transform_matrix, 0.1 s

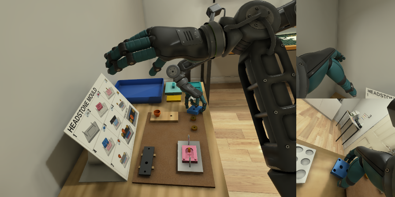R 402 -436 847, 0 18 -98, -89 44 8, 70, tips 15 4 124, 23 89 125, 6 89 125, -10 40 66. L 559 30 1296, 81 -15 -57, -52 -64 -57, 96, tips 15 12 123, 21 -106 124, 4 -106 125, -13 -107 122. Camera 465 371 1435, 18 -83 -53, -98 -14 -13
right matrix: -0.452 -0.892 -0.001 0.402 -0.877 0.445 0.182 -0.436 -0.162 0.083 -0.983 0.847; gripper: 0.070; thumb: 0.015 0.004 0.124; index: 0.023 0.089 0.125; middle: 0.006 0.089 0.125; ring: -0.010 0.040 0.066
left matrix: 0.278 -0.524 0.805 0.559 -0.756 -0.636 -0.153 0.030 0.592 -0.567 -0.573 1.296; gripper: 0.096; thumb: 0.015 0.012 0.123; index: 0.021 -0.106 0.124; middle: 0.004 -0.106 0.125; ring: -0.013 -0.107 0.122

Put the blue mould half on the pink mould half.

right matrix: -0.453 -0.892 -0.001 0.402 -0.877 0.445 0.182 -0.436 -0.162 0.083 -0.983 0.847; gripper: 0.060; thumb: 0.015 0.009 0.124; index: 0.023 0.084 0.125; middle: 0.006 0.084 0.125
left matrix: 0.278 -0.524 0.805 0.559 -0.756 -0.636 -0.152 0.030 0.592 -0.567 -0.573 1.296
